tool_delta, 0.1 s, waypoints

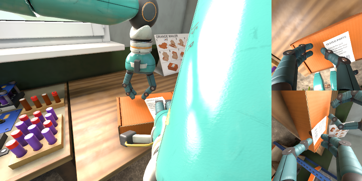R 78 208 200, 18 48 86, -10 -86 51, 22, tips 0 -20 146, 12 19 147, -12 19 146. L 10 204 312, -3 100 4, 96 4 -28, 20, tips 0 19 146, 12 -18 147, -12 -18 147. Base. Head 0 31. Camera 307, 0 51 86, 100 0 0

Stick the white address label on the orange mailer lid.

R503496504499517501499t500500500i500500500m500500500 L488478505500500503501t500500500i500501500m500500500 B500500500 E500500
